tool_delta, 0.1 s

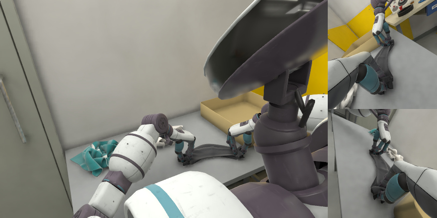R 281 682 905, -6 100 2, -91 -7 40, 4, tips 21 38 154, 30 62 155, 6 64 155. L 47 681 884, 6 100 4, -86 7 -51, 5, tips 21 -38 154, 30 -63 155, 6 -64 155. Base. Camera 704, -4 44 90, 100 8 0

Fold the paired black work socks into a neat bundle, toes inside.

R500501505500500500496t501511497i500494498m500498500 L499500505500500500495t502476492i499514494m501506496 B500500500
